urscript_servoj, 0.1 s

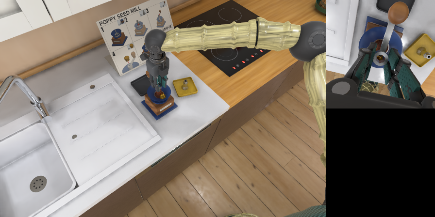R joints 133 24 41 77 135 78 43, 864 -203 170, -2 0 -100, -23 -97 1, 26. Torso joints 529. Camera 469 263 908, 34 -43 -84, -78 -62 0
servoj([2.3153, 0.4273, 0.7122, 1.3425, 2.3549, 1.3622, 0.7555])
rq_move(195)
set_torso([0.529])

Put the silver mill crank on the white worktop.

servoj([2.3271, 0.4357, 0.7106, 1.3581, 2.3531, 1.3614, 0.7599])
rq_move(255)
